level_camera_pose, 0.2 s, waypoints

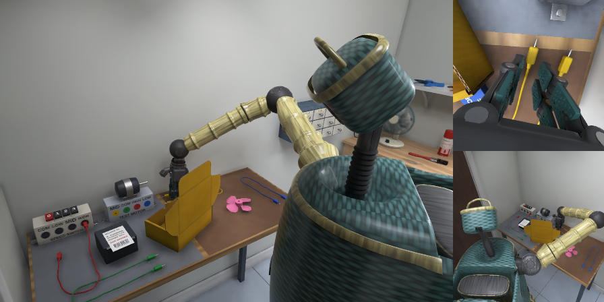R -217 771 1174, -11 99 -4, -36 -1 93, 24. Base. Camera 820, 1 42 91, 100 -3 0
R446693544489599496464499593024 B500500500

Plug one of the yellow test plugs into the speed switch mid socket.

R446700543489599496463500593024 B500500501
